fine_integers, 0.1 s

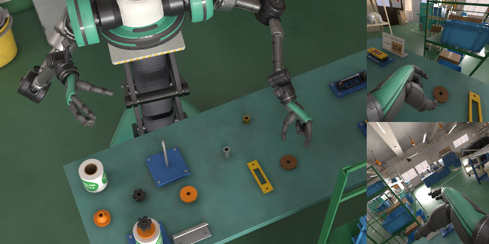R 494 -193 427, 58 77 -27, 82 -54 21, 96, tips 15 -12 123, 21 106 124, 4 106 125, -13 107 122, -28 104 102. L 555 415 70, 55 -37 -75, -55 -83 0, 42, tips 15 -8 124, 15 -86 126, 6 -44 74, -10 -40 66, -22 -39 60. Base. Camera 1569 -99 1813, -56 8 -82, 23 97 -7
49442,-19276,42742,-18557,-12039,-15785,9600,1493,-1201,12307,2112,10562,12425,394,10631,12533,-1255,10666,12164,-2812,10435,10223,55455,41546,7044,26449,-7951,9986,4155,1484,-826,12438,1543,-8574,12564,597,-4387,7395,-986,-3990,6599,-2161,-3899,5950,0,0,0

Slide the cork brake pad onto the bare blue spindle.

49460,-19272,42730,-18558,-12042,-15786,9600,1492,-1200,12307,2112,10562,12425,393,10631,12533,-1256,10666,12164,-2812,10435,10223,55746,41331,6780,26455,-7929,9981,4197,1547,-757,12468,1545,-8593,12564,598,-4388,7405,-997,-3994,6566,-2141,-3900,5956,1,0,0
